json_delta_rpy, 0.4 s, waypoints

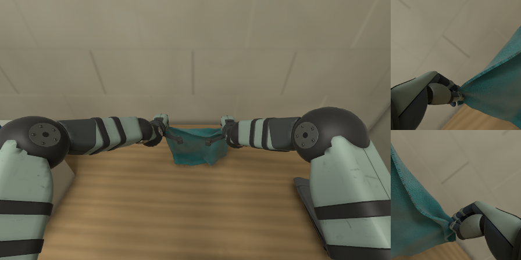R 719 -116 237, 44 -2 -90, 90 0 44, 0, tips 15 40 101, 17 52 106, 2 49 105, -11 44 102. L 723 120 244, 45 -1 -89, -89 0 -45, 0, tips 14 -36 105, 19 -45 106, 3 -41 105, -10 -38 102. Base. Head 0 40. Camera 142 0 731, 76 0 -65, 0 -100 0

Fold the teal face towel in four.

{"right": {"position": {"x": -43.8, "y": -0.4, "z": -34.7}, "rotation": {"roll": 0.0, "pitch": 4.0, "yaw": 0.0}, "thumb": {"thumb_x": 2.3, "thumb_y": 25.4, "thumb_z": -17.1}, "index": {"index_x": -0.1, "index_y": -23.7, "index_z": -11.0}, "middle": {"middle_x": 1.5, "middle_y": -10.5, "middle_z": -5.0}, "ring": {"ring_x": 0.0, "ring_y": -0.1, "ring_z": 0.0}}, "left": {"position": {"x": -42.7, "y": 1.4, "z": -35.3}, "rotation": {"roll": 0.0, "pitch": 4.3, "yaw": 0.0}, "thumb": {"thumb_x": 5.4, "thumb_y": -40.6, "thumb_z": -25.0}, "index": {"index_x": -4.1, "index_y": 25.8, "index_z": -13.5}, "middle": {"middle_x": 1.9, "middle_y": 11.6, "middle_z": -7.1}, "ring": {"ring_x": 0.0, "ring_y": 0.1, "ring_z": 0.0}}}
